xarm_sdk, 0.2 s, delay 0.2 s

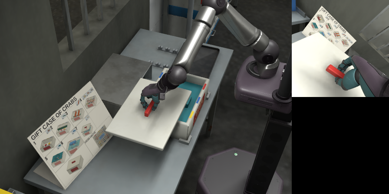R 469 394 266, -2 -1 -100, 100 0 -2, 13, tips 15 32 124, 23 60 125, 7 60 125, -10 42 56, -22 41 51. Base. Camera 34 1479 1429, 28 -67 -69, -92 -39 0
arm.set_servo_cartesian([469.3, 394.2, 265.6, -178.7, 0.8, 90.2])
arm.set_gripper_position(115)
arm.move_thumb(15.3, 32.0, 124.2)
arm.move_index(23.2, 60.1, 124.9)
arm.move_middle(6.7, 60.0, 125.3)
arm.move_ring(-10.0, 42.5, 56.2)
arm.move_little(-21.6, 41.0, 50.8)
base.move(0.0, 0.0, 0.0)

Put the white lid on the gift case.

arm.set_servo_cartesian([456.3, 279.3, 266.7, -177.6, 1.3, 89.8])
arm.set_gripper_position(0)
arm.move_thumb(17.1, 49.8, 118.4)
arm.move_index(22.6, 52.2, 122.6)
arm.move_middle(5.5, 51.4, 122.3)
arm.move_ring(-10.1, 42.7, 56.1)
arm.move_little(-21.2, 41.0, 50.7)
base.move(0.0, -0.2, 0.0)
